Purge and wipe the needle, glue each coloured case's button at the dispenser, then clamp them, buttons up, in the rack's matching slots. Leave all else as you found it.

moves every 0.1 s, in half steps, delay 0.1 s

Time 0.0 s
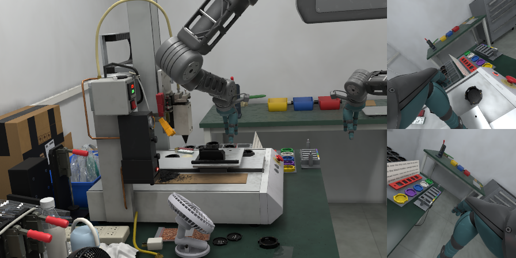C514 R634612656501600499518501598096t515488623i521606624m504606625r487607622e684548561 L528607657500600500482500402096t515512623i521394624m504394625r487393622e490526556

hold
Rm500498500
Ri498500500m500481499r500489501
Ri496500500m500456485r500458494
Ri495500500m502445462r502437467
Rm502458456r503449447
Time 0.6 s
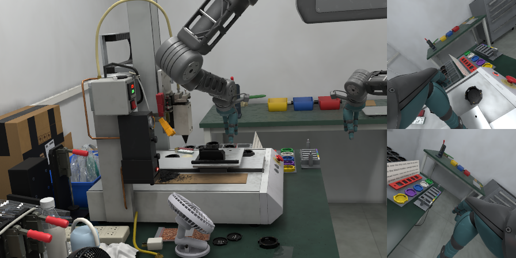C514 R634612656501600499518501598081t515488623i517606624m504562610r488563614e685548561 L528607657500600500482500402096t515512623i521394624m504394625r487393622e490526556

Ri498500500m502482469r502477457
Rr501496479
Rm500499494r500499493
Rt500501500i500499500m500500495r500500495
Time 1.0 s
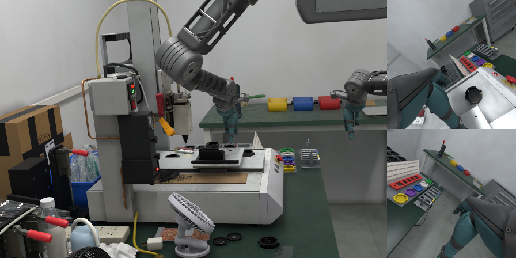C514 R634612656501600499518501598072t515488623i516605624m506544578r490539570e684548561 L528607657500600500482500402096t515512623i521394624m504394625r487393622e490526556

R496500494500500498500t500512501i500489501 L514498494502500496500
R488502486502500496500t500514501i500488501 L538498486504500490500
R478504472504498492500t500515501i500485501 L564496473508500484500
R470506462506498490500t500513500i500486500 L582490467512500480500
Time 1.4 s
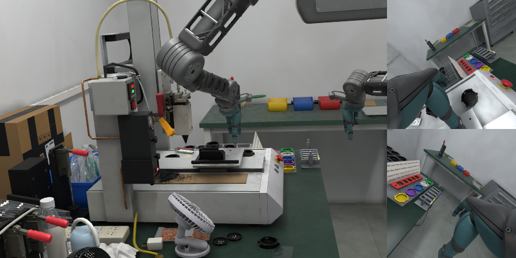C514 R632612654503600501517499598051t515502624i516592625m506544574r490540566e683549559 L535607655506600503482504402096t515512623i521394624m504394625r487393622e492528553

R463506452506498486500t500503500i500497500 L588482461514498478500
R459504446510498484500t500514500i500487500m500500498r500500498 L588474461518496478500
R453500436514496484500t500505500i500496500m501500500r500500499 L580468459520492482500
R449496427518496484500e482506460 L574462459520490486500
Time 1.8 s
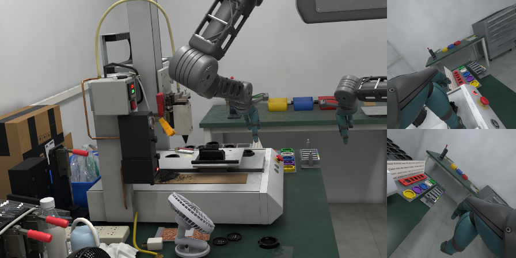C514 R624612643514599508515490598032t515514625i516579626m506544573r490540565e679550553 L553601647521597515487518403096t515512623i521394624m504394625r487393622e503532538

R447488419522496484500t500509499i500491499m500499500e486504458 L564458461520492492500
R445482417528494486500t500499500i500501500m499500500r500500501 L554458467520494498500
R447478411530492490500t500498500 L552462473518498502500
R451476409530492494500t500495500 L554468479516504504500
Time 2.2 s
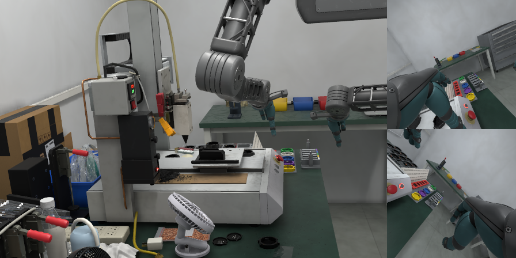C514 R613609627523594526509471595031t515515624i516578625m506543574r490540566e676551543 L565593640523593529492531405096t515512623i521394624m504394625r487393622e519533523

R457472408530490498500 L560474485514512508500
R461470408530488500500e516496462 L568482485512518510500
R471474420526490502500 L566488487510518508500
R481482444518492502500 L552492491508516506500
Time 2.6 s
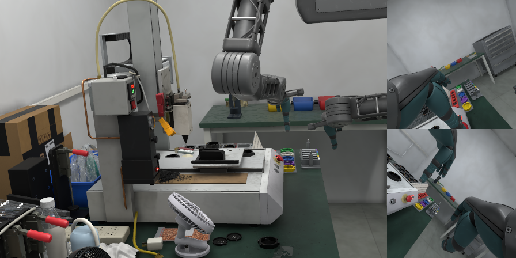C514 R605602610521586546502452588034t515513624i516580625m506544574r490540566e678550535 L578588637520591535480539410096t515512623i521394624m504394625r487393622e525533520

R490490470510494502500 L530496496504510504500
R496496488
hold
hold
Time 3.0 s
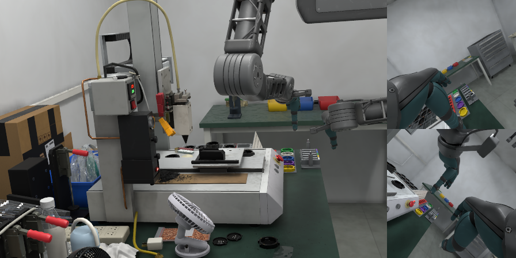C514 R603601606519584551500448586034t515513624i516580625m506544574r490540566e679550533 L582588637520591536476540412096t515512623i521394624m504394625r487393622e526534520

hold
R500500500
B500500502
B502500506
B503500512
B505500518
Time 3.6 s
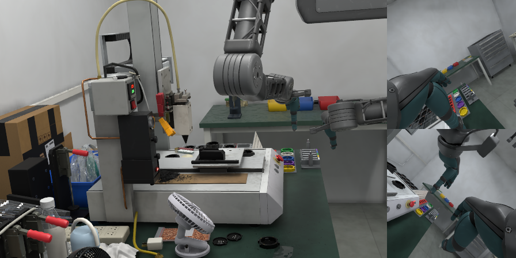C514 R603601606518584551499449586034t515513624i516580625m506544574r490540566e679550535 L581588637520591536477540411096t515512623i521394624m504394625r487393622e526534520

B507500525
B509500532
B511499538
B513499543
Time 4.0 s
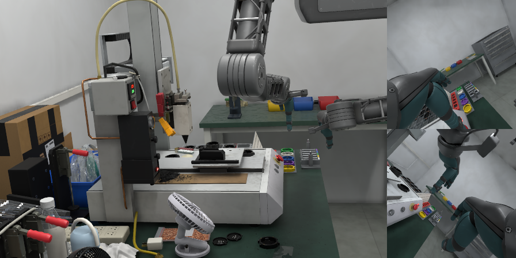C514 R599601609514584552492449585034t515513624i516580625m506544574r490540566e681550544 L574588638517591538484540410096t515512623i521394624m504394625r487393622e529534516

B516498548
B518497554
L502500502 B520497559
B522496564
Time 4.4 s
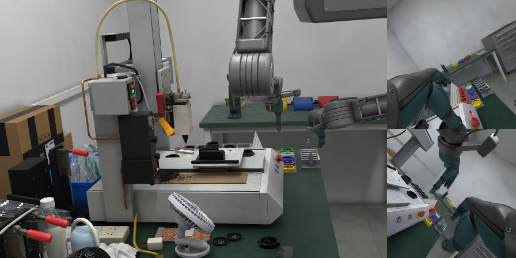C514 R592601613507584554480449583034t515513624i516580625m506544574r490540566e682550562 L564588639512591540497540409096t515512623i521394624m504394625r487393622e536534512

B524493568
B526491573
B528490576
B530488580
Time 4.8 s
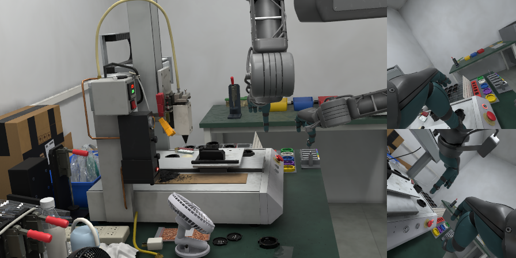C514 R582601619496584554464449578034t515513624i516580625m506544574r490540566e681550588 L550588638504591541515540410096t515512623i521394624m504394625r487393622e548534509

R500500500 B531485582
B531482585
B532479587
B532477589
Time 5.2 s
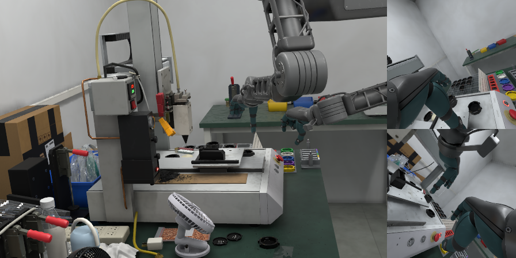C514 R573601625484584551447449567034t515513624i516580625m506544574r490540566e676550618 L537588636494591541536540416096t515512623i521394624m504394625r487393622e567534510

B531474590
B529471591
B527470591
B526468591
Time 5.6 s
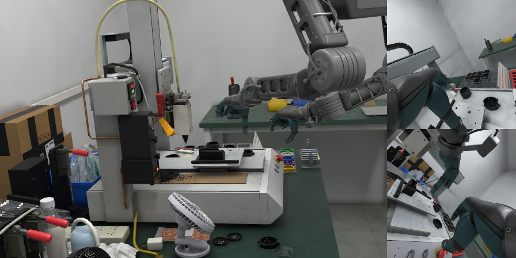C514 R566601629471584546431449551034t515513624i516580625m506544574r490540566e668550649 L528588631484591538556540428096t515512623i521394624m504394625r487393622e590534517

B523467590
B520466589
B518466587
L500500498500500500500 B515466585
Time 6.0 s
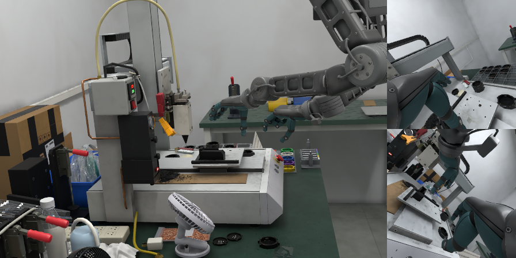C514 R562601631460584537421449532034t515513624i516580625m506544574r490540566e656550677 L525588623475591533573540444096t515512623i521394624m504394625r487393622e614534528

B512467583
B510468581
B507470577
B505471573
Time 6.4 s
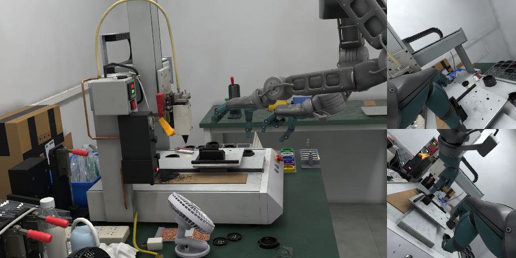C514 R561601631453584526415449513034t515513624i516580625m506544574r490540566e643550697 L527588615468591526584540463096t515512623i521394624m504394625r487393622e636534543

B503474569
L498500500 B502476565
B501479561
B500481556
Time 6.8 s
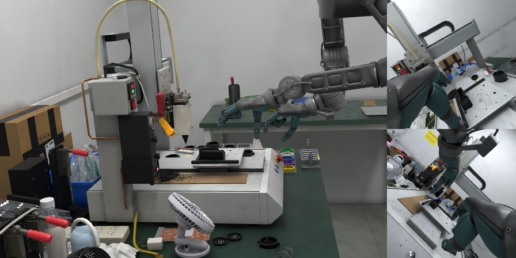C514 R563601630449584517414449496034t515513624i516580625m506544574r490540566e631550710 L533588607463591519589540480096t515512623i521394624m504394625r487393622e653534557

B498483550
B498485544
B498488539
B499490533
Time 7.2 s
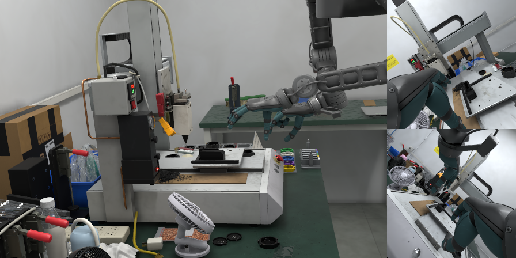C514 R566601628447584509416449484034t515513624i516580625m506544574r490540566e623550716 L539588601461591514591540492096t515512623i521394624m504394625r487393622e665534568

B499492527
B498494520
B498497514
B500498508
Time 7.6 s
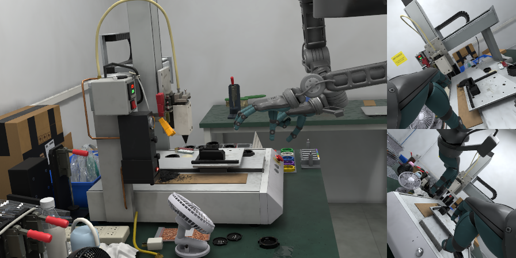C514 R568601627446584505417449478034t515513624i516580625m506544574r490540566e619550719 L543588598460591511592540499096t515512623i521394624m504394625r487393622e670534573

hold
hold
hold
hold
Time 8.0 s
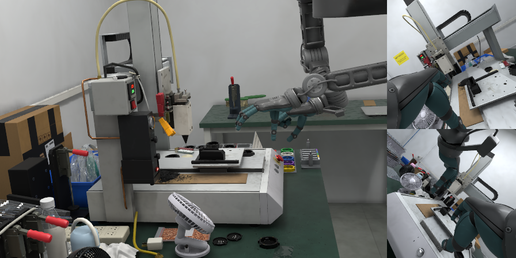C514 R568601627446584505417449477034t515513624i516580625m506544574r490540566e618550719 L543588598460591511592540500096t515512623i521394624m504394625r487393622e671534573

hold
hold
hold
R500504500 L500504500
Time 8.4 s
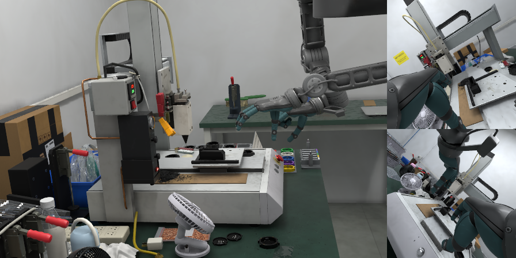C514 R568601627446584505417449477034t515513624i516580625m506544574r490540566e618550719 L543588598460591511592540500096t515512623i521394624m504394625r487393622e671534573

R500518500e500518500 L500518500e500518500
R500534500e500536500 L500536500e500536500
R500548500e500548500 L500548500e500548500
R500548500e500546500 L500548500e500546500
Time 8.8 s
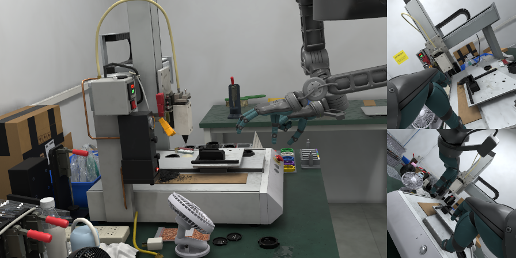C514 R568606627446584505417449477034t515513624i516580625m506544574r490540566e618556719 L543593598460591511592540500096t515512623i521394624m504394625r487393622e670540574

R500546500e500544500 L500544500e500544500
R500532500e500538502 L500532500e500538498
hold
hold
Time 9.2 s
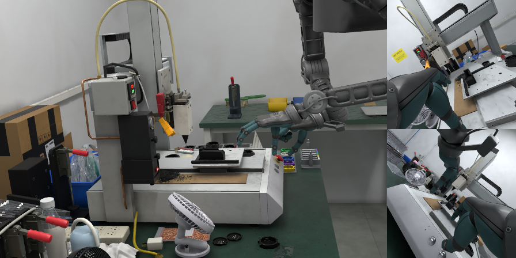C514 R568614627446584505417449477034t515513624i516580625m506544574r490540566e618563719 L543601598460591511592540500096t515512623i521394624m504394625r487393622e671547573

hold
hold
hold
R506506500504498498500 L484504484494500494500
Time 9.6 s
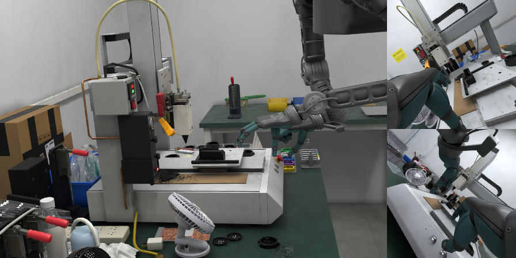C514 R568614627446584505417449477034t515513624i516580625m506544574r490540566e618563719 L543601598460591511592540500096t515512623i521394624m504394625r487393622e671547573

R514514500510494496500 L470508466486502486500
R526520498514490496500 L476512456484508478500
R534524494514488496500 L500514456486514472500
R540528490510490496500 L528518464490516470500
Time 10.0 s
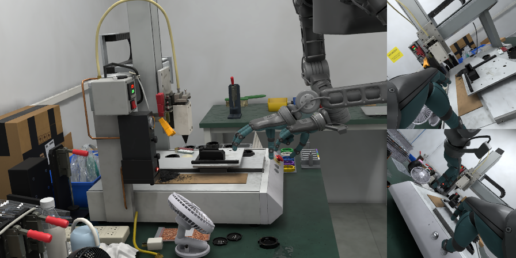C514 R571617627448585508417452470034t515513624i516580625m506544574r490540566e620563719 L540603591471596504595530493096t515512623i521394624m504394625r487393622e662549561

R530532492506492498500 L538522474494516474500
R508542498504494500500 L520540490498512482500
R488552504 L492552500
R478546506 L478546504
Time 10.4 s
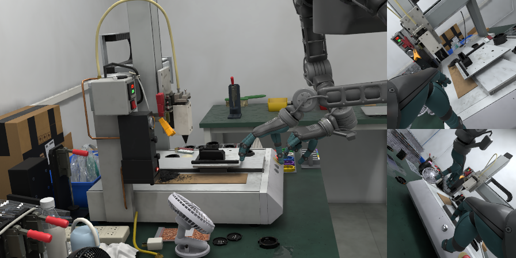C514 R576625625449585509419455463034t515513624i516580625m506544574r490540566e619563716 L545610587486599502598514483096t515512623i521394624m504394625r487393622e658548551

R482530504 L484532504
R494516500 L494518500
hold
hold
